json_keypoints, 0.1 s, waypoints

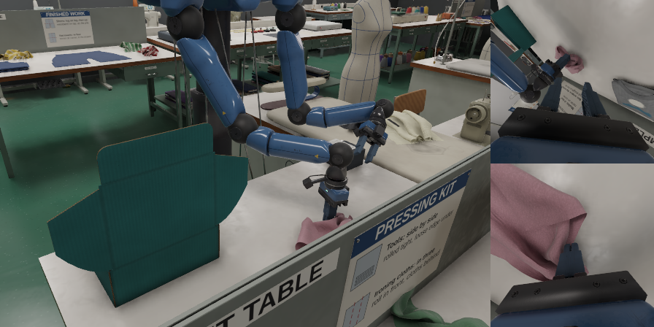R 542 23 27, 0 -4 -100, -96 29 -1, 2. L 466 257 157, 32 -79 -53, 58 60 -55, 40. Base. Camera 1165 -781 724, -71 53 -46, 59 81 3
{"right": {"points": [541.8, 27.6, 146.7, 552.5, 20.0, 26.9, 531.7, 26.4, 26.6]}, "left": {"points": [427.9, 351.2, 220.5, 483.8, 274.9, 140.8, 449.1, 238.7, 173.7]}, "base": [0.0, 0.0, 0.000]}

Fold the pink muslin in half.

{"right": {"points": [533.7, 28.3, 165.5, 547.8, 19.7, 46.0, 523.8, 27.1, 45.3]}, "left": {"points": [427.5, 350.6, 221.0, 483.4, 274.9, 140.7, 449.1, 238.4, 173.6]}, "base": [-0.3, -0.1, 0.000]}
